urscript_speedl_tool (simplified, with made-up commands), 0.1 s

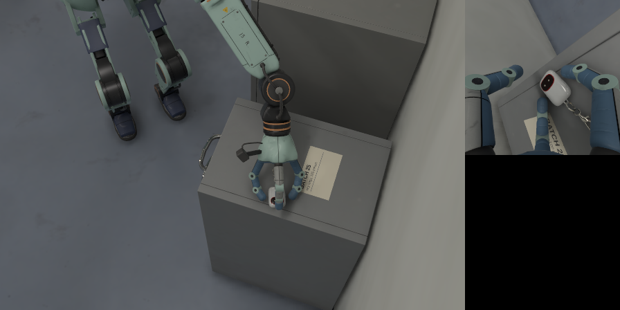R 72 1200 542, 2 71 -71, -1 71 71, 61, tips 0 -39 146, 33 18 146, -33 19 146. Camera 1846, -2 88 48, 100 3 0

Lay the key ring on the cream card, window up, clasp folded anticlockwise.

speedl(in_tool([0.000, 0.000, 0.000, 0.00, 0.00, 0.00]), a=5)
rq_move(143)
set_thumb([0.000, 0.000, 0.000])
set_index([0.007, 0.010, -0.002])
set_middle([0.000, 0.000, 0.000])
